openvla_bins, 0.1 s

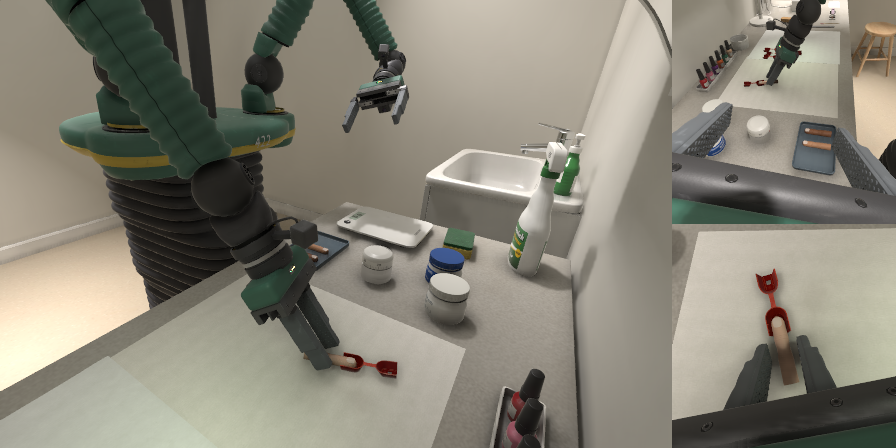R -16 177 470, 47 85 24, -26 39 -88, 30. L 79 -236 766, -29 77 -57, -88 2 48, 110. Camera 379, 4 -91 -41

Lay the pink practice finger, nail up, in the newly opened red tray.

127 121 125 128 128 128 85 128 128 128 128 128 128 255
